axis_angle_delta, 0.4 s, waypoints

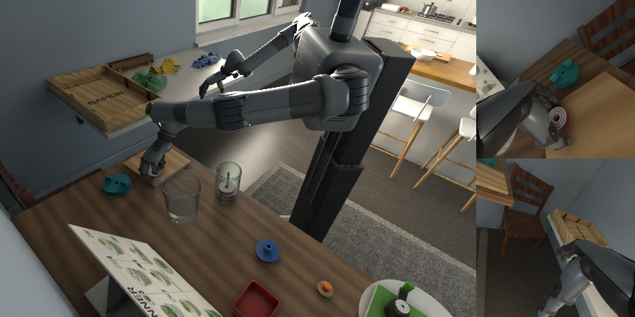R 403 -459 78, 0 0 -100, 100 0 0, 96, tips 17 -13 122, 29 106 123, 6 107 125, -18 107 121. L 626 55 28, 0 0 -100, -59 -80 0, 63, tips 17 -7 124, 27 -87 125, 6 -87 124, -13 -40 67. Base. Camera 436 794 747, -12 -75 -65, -99 8 10

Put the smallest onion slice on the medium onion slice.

right position: 0.0 0.0 0.0
left position: 0.0 0.0 0.0; gripper: 5.0; thumb: 0.0 -0.7 0.0; index: 0.0 0.8 0.0; middle: 0.0 0.9 0.0; ring: 0.0 0.0 0.0
base: 0.0 0.0 0.0
